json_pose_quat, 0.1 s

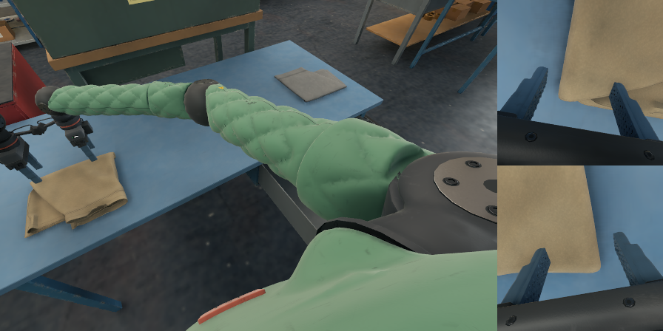R 914 142 862, -14 1 -99, 99 -2 -14, 71. L 915 319 861, -14 0 -99, -99 1 14, 69. Base. Head -33 52. Camera 132 -36 1514, 51 -34 -79, -54 -84 1
{"right": {"position": [0.914, 0.142, 0.862], "rotation": [0.050, -0.712, -0.699, 0.047], "gripper": 0.071}, "left": {"position": [0.915, 0.319, 0.861], "rotation": [0.049, 0.702, -0.709, -0.049], "gripper": 0.069}, "base": [0.000, 0.000, 0.000], "head": [-0.575, 0.908]}

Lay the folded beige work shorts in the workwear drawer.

{"right": {"position": [0.913, 0.141, 0.859], "rotation": [0.050, -0.709, -0.702, 0.048]}, "left": {"position": [0.914, 0.318, 0.858]}}
